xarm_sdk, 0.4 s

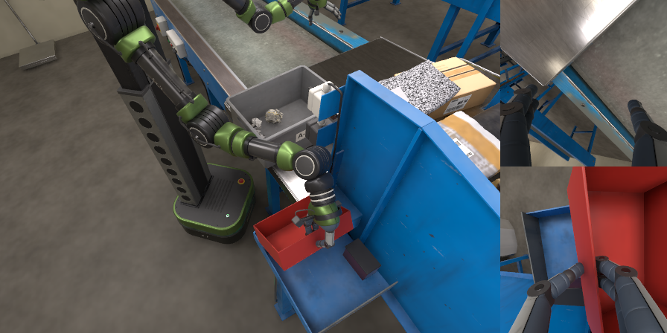R 694 -498 151, 0 -25 -97, -70 70 -18, 0, tips 0 -6 144, 12 7 146, -12 7 146. L 532 686 179, 33 34 -88, -94 6 -33, 126, tips 0 75 145, 12 -74 147, -12 -74 147. Camera 677 -814 888, -26 55 -79, 95 30 -10
right.set_servo_cartesian([694.3, -498.1, 150.7, -169.7, -9.9, -136.8])
right.set_gripper_position(0)
right.move_thumb(0.0, -6.2, 144.2)
right.move_index(11.5, 7.4, 146.5)
right.move_middle(-11.5, 7.4, 145.9)
left.set_servo_cartesian([531.6, 685.7, 179.3, -159.2, 20.1, -86.3])
left.set_gripper_position(850)
left.move_thumb(0.0, 75.2, 145.4)
left.move_index(11.5, -74.1, 146.5)
left.move_middle(-11.5, -74.1, 146.5)

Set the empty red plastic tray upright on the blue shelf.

right.set_servo_cartesian([703.6, -505.6, 75.7, -169.7, -9.6, -136.7])
right.move_thumb(0.0, 14.8, 133.2)
right.move_index(11.5, -16.5, 132.6)
right.move_middle(-11.5, -20.0, 129.0)
left.set_servo_cartesian([531.7, 685.7, 179.3, -159.1, 20.2, -86.3])
